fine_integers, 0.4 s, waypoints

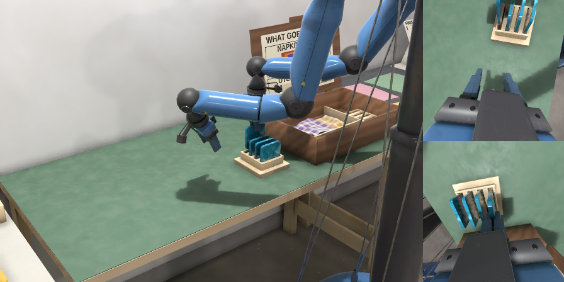R 430 148 935, 0 0 -100, 100 1 0, 8. L 401 365 945, 20 -50 -84, -98 -5 -20, 50. Base. Camera -872 1269 1678, 74 -53 -42, -58 -81 -1
42978,14780,93482,-22073,-22328,-64,815,40081,36492,94504,19975,-19957,7555,4987,0,0,0

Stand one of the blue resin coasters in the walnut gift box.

43677,7318,100606,-22074,-22329,-30,576,40075,36463,94522,19981,-19963,7551,4988,-2,-20,-2
